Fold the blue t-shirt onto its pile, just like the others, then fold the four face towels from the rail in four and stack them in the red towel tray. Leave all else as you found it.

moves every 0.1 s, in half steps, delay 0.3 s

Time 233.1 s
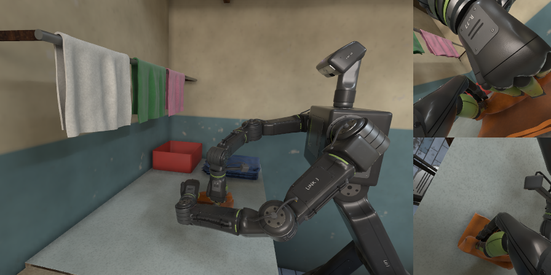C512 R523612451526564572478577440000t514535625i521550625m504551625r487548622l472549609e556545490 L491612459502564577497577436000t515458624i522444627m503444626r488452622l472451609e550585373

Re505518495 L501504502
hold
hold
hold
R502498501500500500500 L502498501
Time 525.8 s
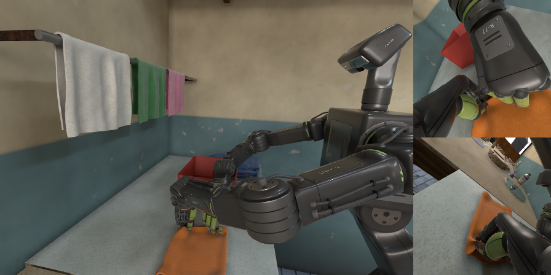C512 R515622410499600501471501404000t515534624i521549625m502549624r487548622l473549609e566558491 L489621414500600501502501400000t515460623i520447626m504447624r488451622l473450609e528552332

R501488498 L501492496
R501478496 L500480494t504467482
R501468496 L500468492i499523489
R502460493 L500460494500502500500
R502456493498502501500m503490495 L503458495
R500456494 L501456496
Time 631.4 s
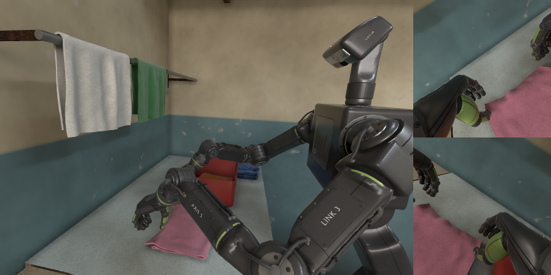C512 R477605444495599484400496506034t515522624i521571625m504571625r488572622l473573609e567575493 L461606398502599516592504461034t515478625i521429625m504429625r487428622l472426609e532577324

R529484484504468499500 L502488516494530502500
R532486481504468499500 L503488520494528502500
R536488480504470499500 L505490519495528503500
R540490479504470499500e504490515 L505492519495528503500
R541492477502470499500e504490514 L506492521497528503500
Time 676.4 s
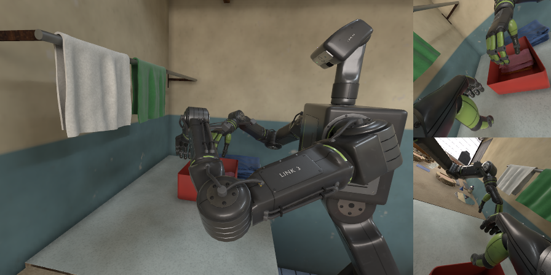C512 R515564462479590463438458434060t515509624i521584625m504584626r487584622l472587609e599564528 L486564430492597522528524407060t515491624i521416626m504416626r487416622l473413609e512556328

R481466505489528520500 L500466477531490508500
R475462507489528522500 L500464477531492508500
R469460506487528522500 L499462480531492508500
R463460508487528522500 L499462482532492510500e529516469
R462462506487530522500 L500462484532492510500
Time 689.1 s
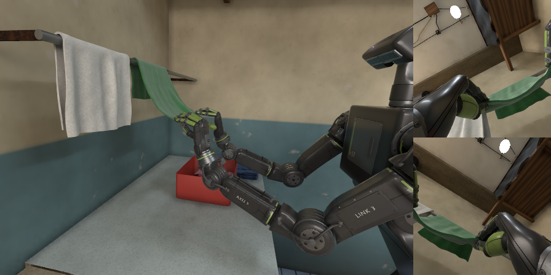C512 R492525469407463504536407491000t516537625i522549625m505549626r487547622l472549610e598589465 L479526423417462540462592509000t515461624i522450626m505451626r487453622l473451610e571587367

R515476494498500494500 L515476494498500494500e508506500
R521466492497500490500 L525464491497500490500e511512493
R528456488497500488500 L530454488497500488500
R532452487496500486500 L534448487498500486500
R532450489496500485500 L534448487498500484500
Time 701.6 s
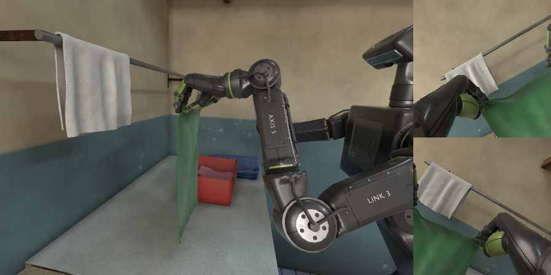C512 R494514438433574495426435515000t516538625i522549625m505549626r487547622l472549610e577549481 L484514390441574532574565484000t515461624i522450626m505451626r487453622l473451610e546560336

hold
hold
hold
hold
hold
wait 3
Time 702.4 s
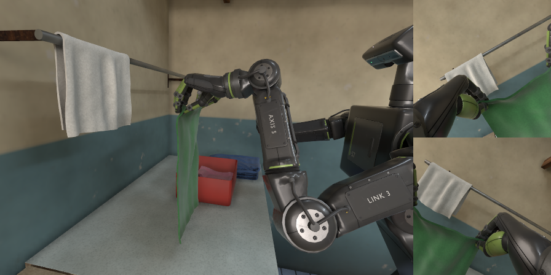C512 R494514438433574494426435515000t516538625i522549625m505549626r487547622l472549610e577549481 L484514390441574532574565484000t515461624i522450626m505451626r487453622l473451610e546560336

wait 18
R502506501 L504506501
R502516501499500498500 L504516501499498498500
R504528501499500496500 L504526501499498496500
R506534500498502494500 L506532500498500494500
R508538500498502492500e508514506 L508536498498500494500
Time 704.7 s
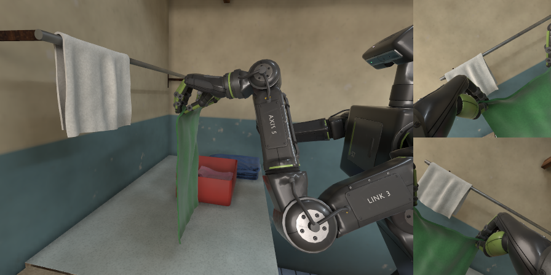C512 R494515438433574494426435515000t516538625i522549625m505549626r487547622l472549610e577550481 L484515390441574532574565484000t515461624i522450626m505451626r487453622l473451610e547562336

R512538497498500492500 L512536497498500492500
R521536494498500492500 L522534496497500490500
R531532494499500490500 L533532493499500490500
R538530494499500488500 L539528492499500490500
R541528491497500488500 L541528491497500488500
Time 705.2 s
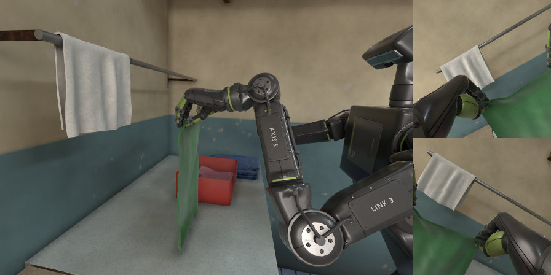C512 R497526438439579493422440517000t516538625i522549625m505549626r487547622l472549610e580555482 L486526389447579530579560483000t515461624i522450626m505451626r487453622l473451610e550567334

R539528492496500486500 L539530492496500486500
R535532493496500486500 L535532493496500486500
R533532493496500486500 L534532495496500486500
R533534493498500486500 L532532496496500486500
R531532494499500488500 L531532494496500486500
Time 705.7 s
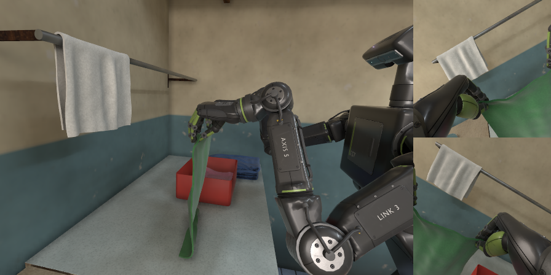C512 R506534436447584492416449518000t516538625i522550625m505549626r487547622l472549610e582560483 L496534387454584529584552483000t515461624i522450626m505451626r487453622l473451610e553572332

R531534494497500488500 L533534493496500486500
R531534494496500486500 L531534494497500488500
R532534496498500486500 L529534494497500488500
R529534494498500486500 L529534494496500486500
R528536495496500485500 L530534496498500484500
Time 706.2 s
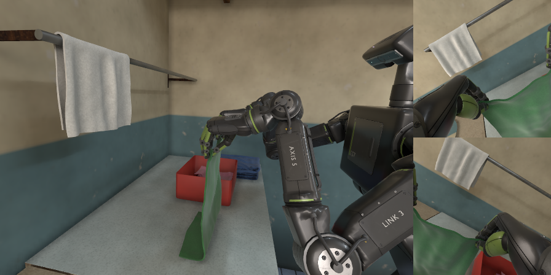C512 R515544434457590490411459519000t516538625i522550625m505549626r487547622l472549610e585565482 L505544385465590527590541482000t515461624i522450626m505451626r487453622l473451610e557577330

R529536494496500485500 L530536496498500484500
R529536494496500485500 L530536496496502485500
R528536495498500484500 L528536495496502485500
R528536495498500484500e511512503 L528536495496500485500e511504478
R528538495496500485500 L528538495496500485500e507496465
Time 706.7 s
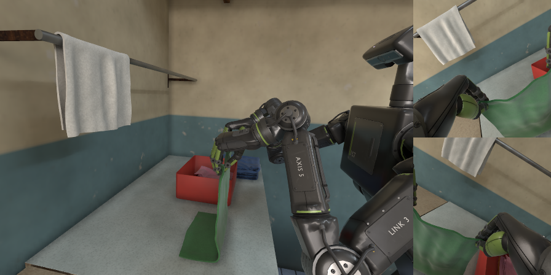C512 R523555432470594487406472520000t516538625i522550625m505549626r487547622l472549610e588570482 L512555384477594525594528481000t515461624i522450626m505451626r487453622l473451610e561581329

R526538495496500485500 L526538495496500485500e508494461
R526538495498500484500 L526538495498500484500e509494462
R526536495498500484500 L526536495498500484500e509494464
R524536496496500486500 L524536496496500486500e508492467
R520532497497500488500 L520530497497500488500e506490467
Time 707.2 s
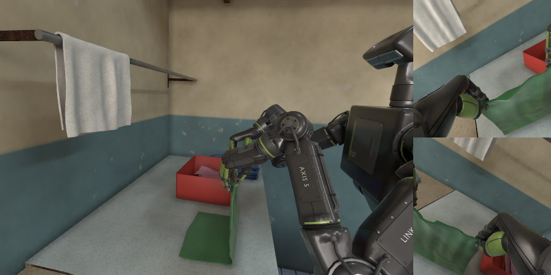C512 R530566430484597484403487521000t516538625i522550626m505549626r487547622l472549610e591574482 L520566382491597521597513480000t515461624i522450626m505451626r487453622l473451610e564581320

R516526498497500490500 L516524498497500490500e503490474
R512516499498500492500 L512516497498500492500e502492483
R508508500 L508506500e500496492
L504500501
hold
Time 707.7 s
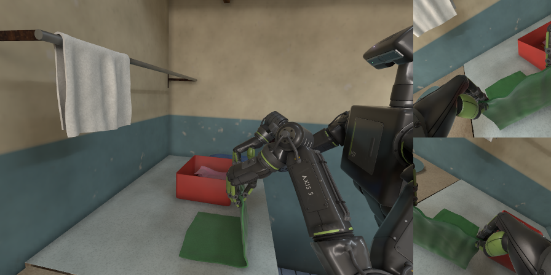C512 R535575429495598481402499521000t516538625i522550626m505549626r487547622l472549610e594579481 L525575381502598519598502480000t515461624i522450626m505451626r487453622l473451610e566579313

hold
hold
hold
hold
hold
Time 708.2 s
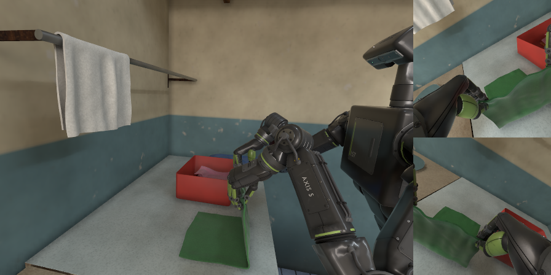C512 R536576429496598481402500521000t516538625i522550626m505549626r487547622l472549610e594579481 L526575381503598519598501480000t515461624i522450626m505451626r487453622l473451610e566579312

hold
hold
hold
hold
hold
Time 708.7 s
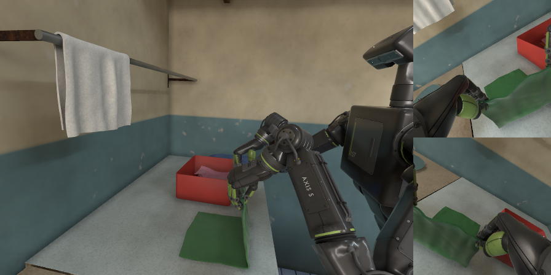C512 R536576429496598481402500521000t516538625i522550626m505549626r487547622l472549610e594579481 L526575381503598519598501480000t515461624i522450626m505451626r487453622l473451610e566579312

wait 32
R497500503499500498500 L496502501499500498500e497494497
R489506505 L488506503499500496500e494488491
R483510507499500496500 L481510505499500496500e491484490
R478514510498500494500 L477514506498500494500e491488496
R474518511498500494500 L475520507498500492500
R472520512498500494500 L471522508500502492500
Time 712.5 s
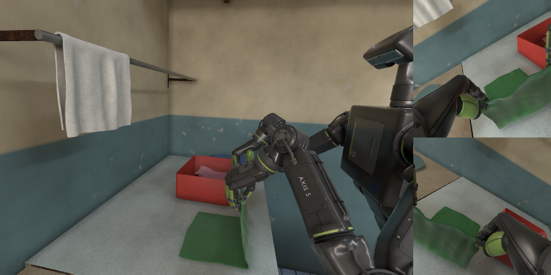C512 R534577430498598481402502521000t516538625i522550626m505549626r487547622l472549610e594579481 L523577382505598518598498479000t515461624i522450626m505451626r487453622l473451610e564577311

R472522512498502492500 L471522508500502494500
R472522512498502492500 L471522508498500494500
R473524509498500494500 L473524507498500492500
R475524509498500494500 L473524507498500492500
R475526509498500494500 L474526505498500494500
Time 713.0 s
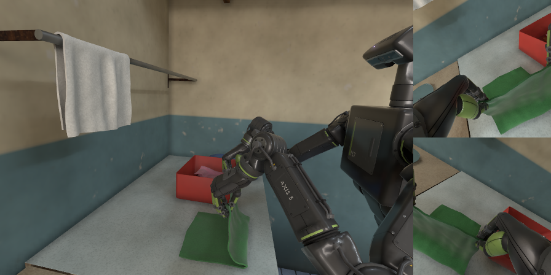C512 R526583433505598479403510521000t516538625i522550625m505549626r487547622l472549610e593578480 L515584383513598517597491479000t515461624i522450626m505451626r487453622l473451610e563576313

R475526509498500494500 L474526505498500494500
R477528508498502494500 L477528506498500494500
R478528510498502494500 L477528508499500496500
R478530510498500494500 L477530506499500496500
R479530508498500494500 L477530506498500494500
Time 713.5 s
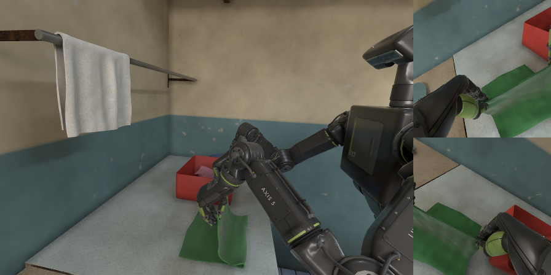C512 R518591435511597478404516521000t516538625i522550625m505549626r487547622l472549610e592578479 L507591385520597515596483478000t515461624i522450626m505451626r487453622l473451610e561577317

R479530508499500496500 L479530506498500494500
R479530508499500496500 L481532505498500494500
R483532507498502494500 L481532505498500494500
R483532507498502494500 L483532505498500494500
R485534506499500496500 L485532504499500496500
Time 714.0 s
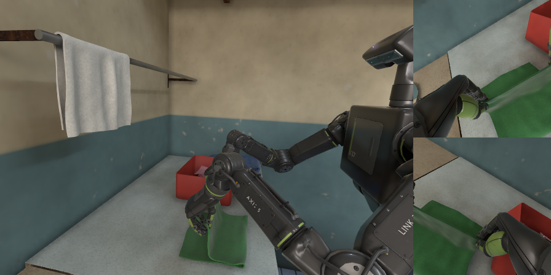C512 R512600437517596477405522521000t516538625i522550625m505549626r487547622l472549610e590577477 L501601386526596514595478478000t515461624i522449626m505451626r487453622l473451610e560577321

R487534506499500496500 L485532504499500496500
R487534506498500494500 L486534504499500496500
R487534506 L486534504499500496500
R488532503499502496500 L488532503499500496500
R492530502499502496500 L490528503499500496500
